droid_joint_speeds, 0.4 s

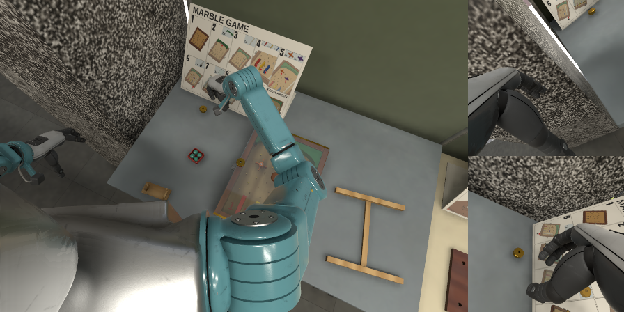R joints 31 30 -26 94 40 -68 -4, 530 -211 128, 2 0 -100, 87 49 2, 42, tips 15 18 124, 23 75 126, 7 75 126. L joints 5 55 -28 131 29 -63 33, 371 241 127, 0 0 -100, -95 32 0, 96, tips 15 12 123, 21 -106 124, 4 -106 125. Torso joints 396. Base. Camera 42 -210 808, 39 -4 -92, -8 -100 1

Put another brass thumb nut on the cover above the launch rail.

[0.16, -0.34, -0.09, -0.21, -0.52, -0.08, 0.50, 0.56, 0.000, 0.000, 0.000, 0.000, 0.000, 0.000, 0.000, 0.000, 0.000, 0.00, 0.00, 0.00, 0.00, 0.00, 0.00, 0.00, 0.00, 0.000, 0.000, 0.000, 0.000, 0.000, 0.000, 0.000, 0.000, 0.000, 0.000, 0.001, 0.000, 0.000]
